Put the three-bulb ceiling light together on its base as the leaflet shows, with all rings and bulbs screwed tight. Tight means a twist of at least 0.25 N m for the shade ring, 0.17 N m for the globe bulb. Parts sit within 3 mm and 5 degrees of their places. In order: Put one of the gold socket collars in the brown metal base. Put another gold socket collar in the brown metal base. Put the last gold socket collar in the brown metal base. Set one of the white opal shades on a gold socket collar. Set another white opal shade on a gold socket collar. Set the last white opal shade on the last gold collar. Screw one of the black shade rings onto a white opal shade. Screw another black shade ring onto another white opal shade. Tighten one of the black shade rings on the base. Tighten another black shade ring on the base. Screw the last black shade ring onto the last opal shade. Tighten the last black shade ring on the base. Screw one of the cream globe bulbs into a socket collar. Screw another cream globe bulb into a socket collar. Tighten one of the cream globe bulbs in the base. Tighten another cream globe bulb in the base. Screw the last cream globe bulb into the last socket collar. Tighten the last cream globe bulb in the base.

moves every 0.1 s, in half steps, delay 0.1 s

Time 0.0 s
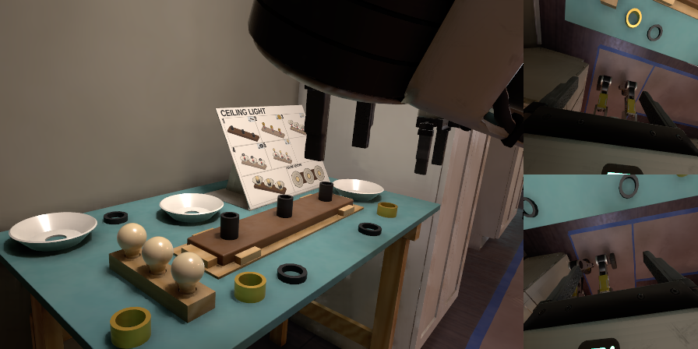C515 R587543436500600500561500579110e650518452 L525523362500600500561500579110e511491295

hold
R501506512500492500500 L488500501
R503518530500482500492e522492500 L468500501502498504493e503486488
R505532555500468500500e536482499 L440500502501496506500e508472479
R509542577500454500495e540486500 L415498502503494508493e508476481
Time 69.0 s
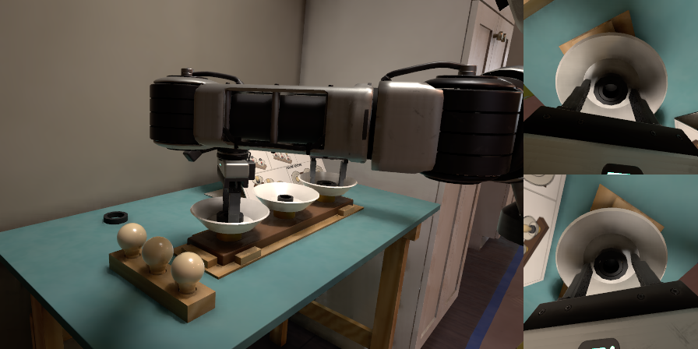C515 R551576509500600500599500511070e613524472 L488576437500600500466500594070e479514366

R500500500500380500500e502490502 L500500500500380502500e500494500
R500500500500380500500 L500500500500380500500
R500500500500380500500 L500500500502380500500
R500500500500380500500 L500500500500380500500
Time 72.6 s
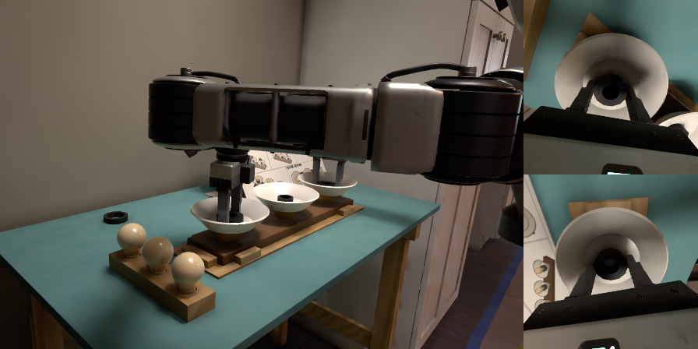C515 R551576509500600500579500439055e613525472 L488576437500600501541499591055e478514366

R500500500500614500500 L502500500498614500500
R500500500500608500500 L502500500498606500500
R500500500500568500500 L502500500500568500500
R500500500500524500500
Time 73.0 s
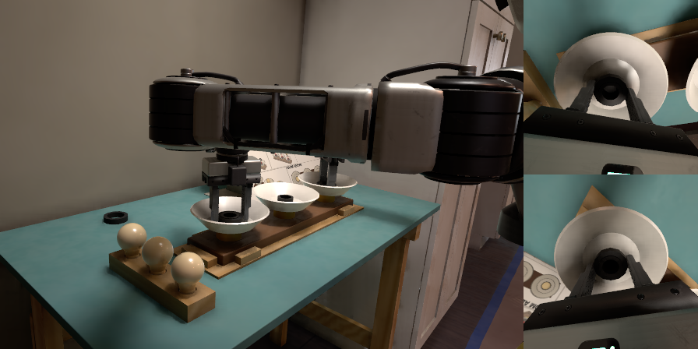C515 R551576509500600500508500400055e613526472 L488576437500600500595500532055e479514366

L500500500500504500500
hold
hold
R500500500500500500515 L500500500500500500515
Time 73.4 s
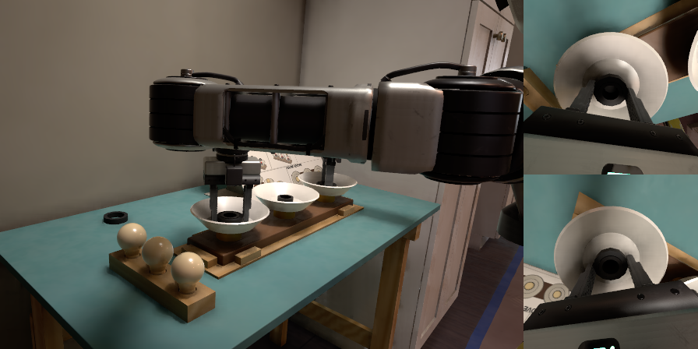C515 R551576509500600500497500400055e613526472 L488576437500600500598500521055e479514366

hold
hold
hold
R500500500500492500500 L500500498500490500500
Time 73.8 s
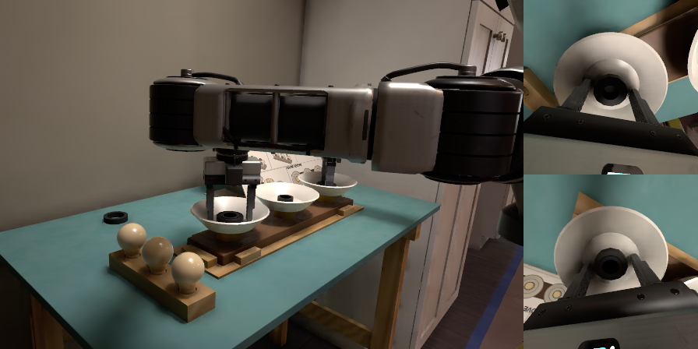C515 R551576509500600500497500400070e613526472 L488576437500600500598500521070e479514366

R500500500500450500500 L500500498500450500500
R500500500500406500500 L500500500500406500500e500496500
R500500500500384500500 L500500500500384500500
R500500500500380500500 L500500500500380500500
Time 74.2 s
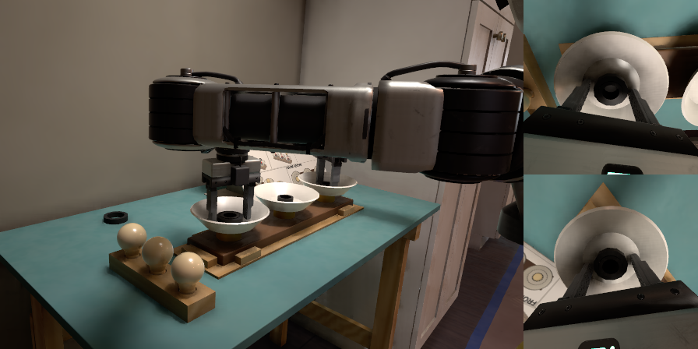C515 R551576509500600500543500410070e613525472 L488576437500600500578500563070e478514366

R500500500500380500500 L500500500498380500500
R500500500500380500500 L500500500498380500500
R500500500500380500500e504490504 L500500500500380500500
R500500500500380500500 L500500500500380502500e500492502
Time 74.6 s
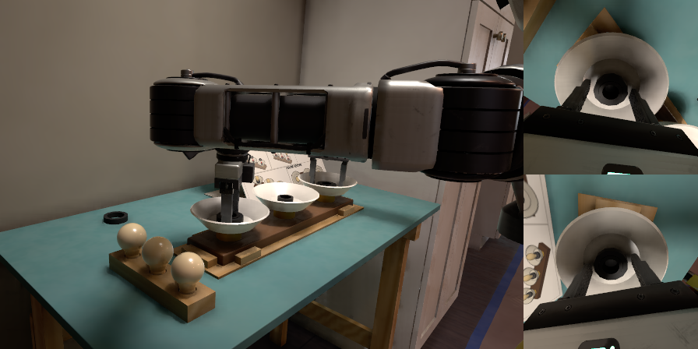C515 R551576509500600500597500478070e613525472 L488576437500600500499500600070e479514366

R500498500500380500500 L500498500500380502500
R500500500500380500500 L500498502500380500500
R500500500500380500500 L500502500500380500500
R500500500500380500500e500490502 L500502500500380500500
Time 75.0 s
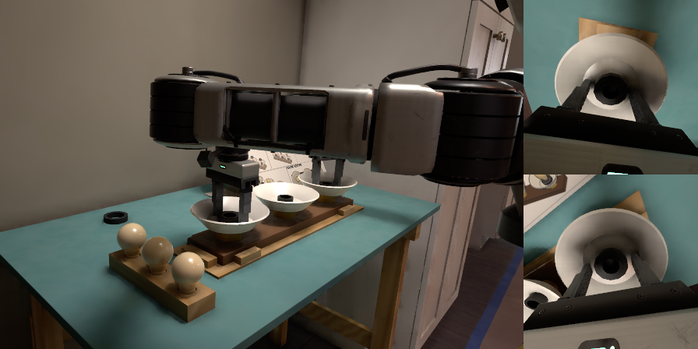C515 R551576509500600500578500563070e614523473 L488576437500600500421500561070e479514367

R502500500500380500500 L500500500500380502500
R500500502500380500500 L500498500500380502500
R500502500500380500500 L500500500500380500500
R500500500502380500500 L500500500500380500500
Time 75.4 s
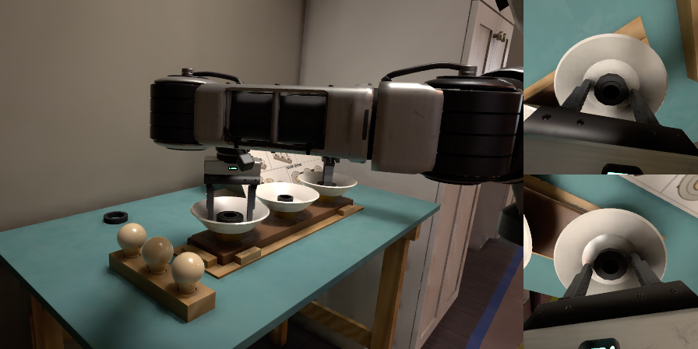C515 R551576509500600500511500599070e614522473 L488576437500600500401500487070e479514367

R500498500502380500500 L500500498500380500500
R500500500500380500500e498488502 L500500500500380502500
R500500500500380500500 L500500500500380502500
R500500500500384500500 L500500500500384500500
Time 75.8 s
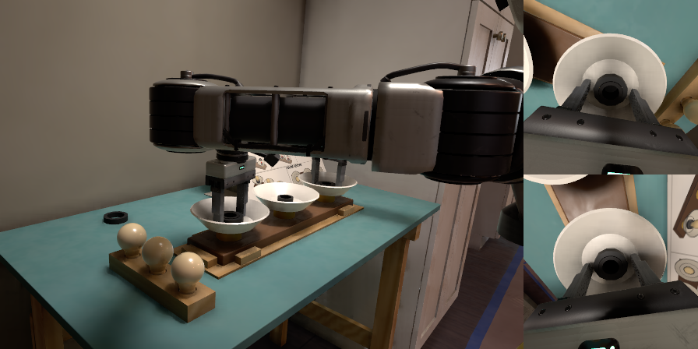C515 R551576509500600500421500562070e614521473 L488576437500600500458500409070e479515366

R500500500500406500500 L500500500500406500500
R498500500502434500476 L500500500500432500476
R500500500502464500500 L500500500500464500500
R500500500500488500500 L500500500
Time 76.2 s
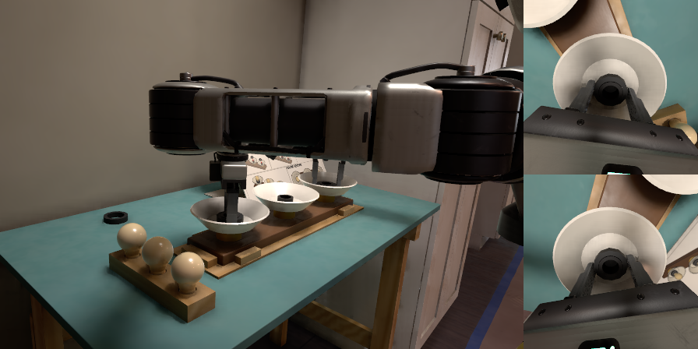C515 R551576509500600500400500505056e614521473 L488576437500600500519500402056e479515366

hold
R500500500500508500500 L500500500500508500500
R500500500500548500500 L500500500500548500500e500494500
R500500500500590500500 L500500500500590500500
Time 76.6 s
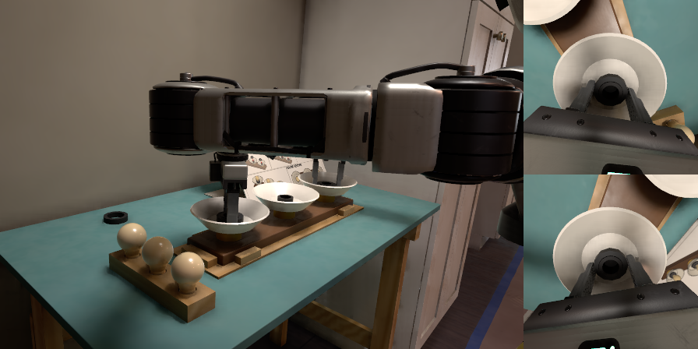C515 R551576509500600500400500509056e614521473 L488576437500600500515500401055e479515366

R500500500500608500500 L500500500500608500500
R500500500500612500500 L500500500500612500500
R500500500500614500500e502500500 L500500500500612500500
R500500500500614500500 L500500500500612500500
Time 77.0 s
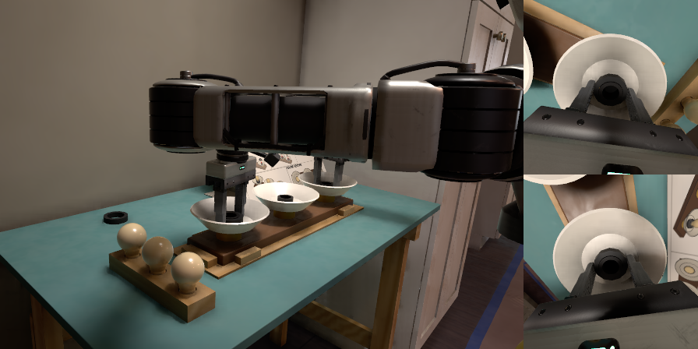C515 R551576509500600500437500578055e613522473 L488576437500600500439500421055e479515366

R500500500500612500500 L500500500500614500500e500492502
R500500500500612500500 L500500500500614498500
R500500500500612500500 L500500500500612498500
R500500500500614500500e504500498 L500500500500612498500
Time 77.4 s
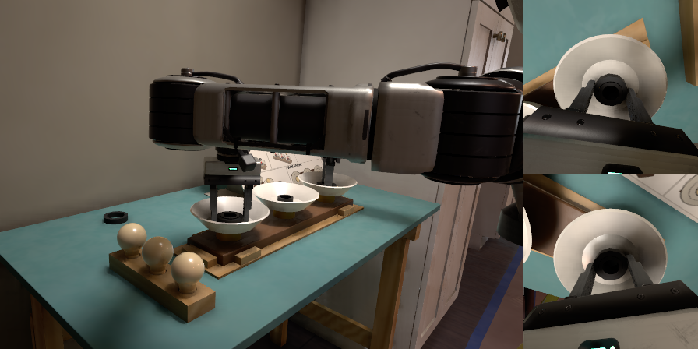C515 R551576509500600500516500599055e613522473 L488576437500600500400500493055e479514366

R500500500500614500500 L502500500500614498500
R500500500500612500500 L502500500500614498500
R500500500500612500500 L502500500500612500500
R500500500500614500500 L502500500498612500500
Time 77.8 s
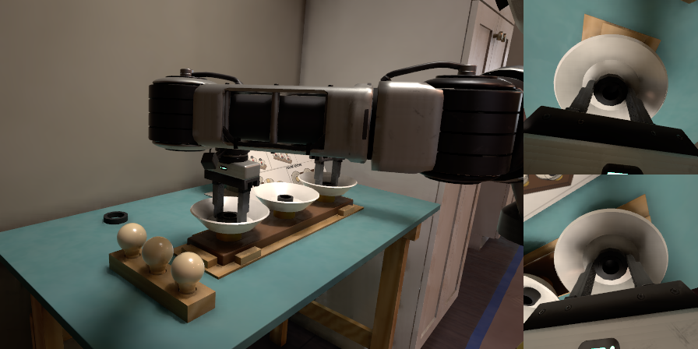C515 R551577509500600500579500562055e613523472 L488576437500600500422499562055e478514366

R500500500500614500500e498502500 L502500500498614500500
R500500500500612500500 L502500500498614498500
R500500500500612500500 L502500500498614498500
R500500500500612500500 L502500500498612500500
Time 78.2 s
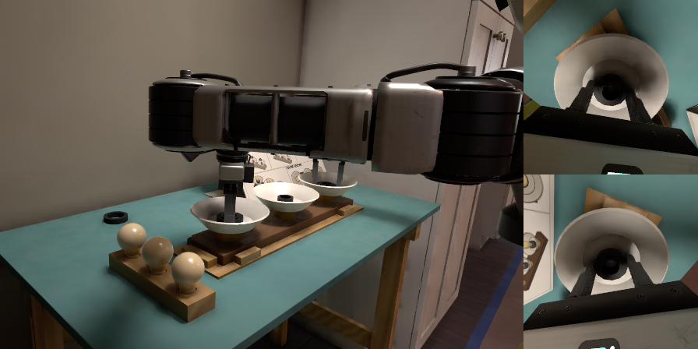C515 R551577509500600500596500472055e613524472 L488577437500600501505499600055e478515366

R500500500500612500500e498502500 L502500500498612500500e504492502
R500500500500608500500 L502500500498608500500
R500500500500578500500 L502500500498578500500
R500500500500544500500 L502500500498544500500
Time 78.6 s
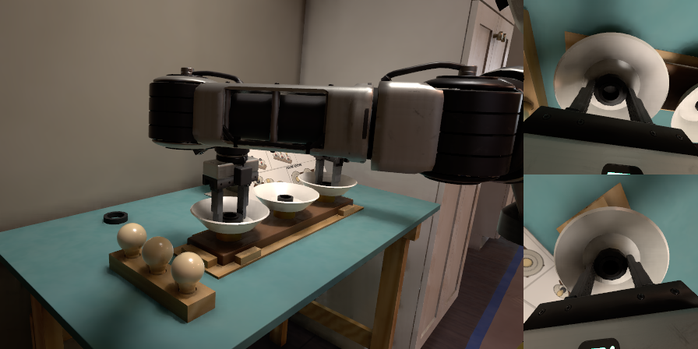C515 R551577509500600500547500412056e613525472 L488577437500600500574500567055e479514366

R500500500500522500500 L502500500500522500500
hold
hold
R500500500500504500515 L502500500500504500515
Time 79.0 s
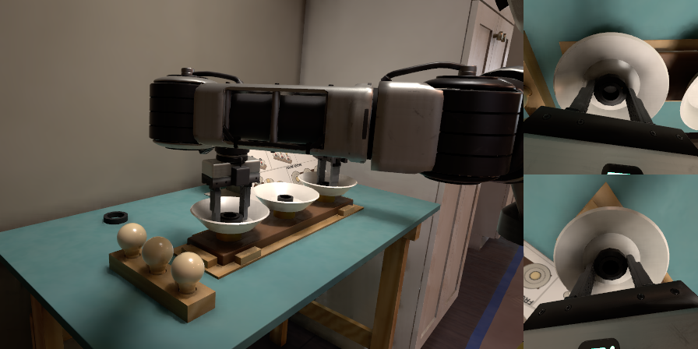C515 R551577509500600500536500407056e613526472 L488577437500600500582500557055e479514366

hold
hold
hold
R498498500 L498498498
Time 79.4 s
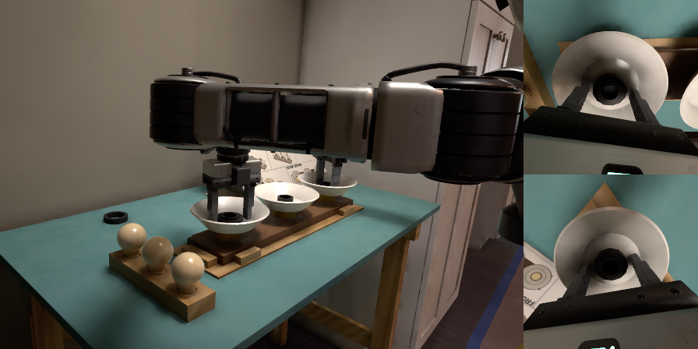C515 R551577509500600500535500406071e613526472 L489577437500600500583500556070e479514367

R500484500 L498484498
R500466500 L498468500
R500448500 L500448500
R500438500 L500436500
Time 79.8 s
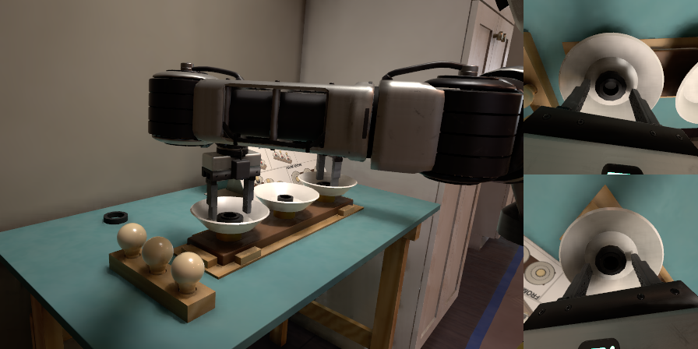C515 R551572509500600500535500406071e613524472 L488572437500600500583500556070e478513366

R500442500 L500442500
R500458500 L500458500
R500480500 L500480500
R500494500
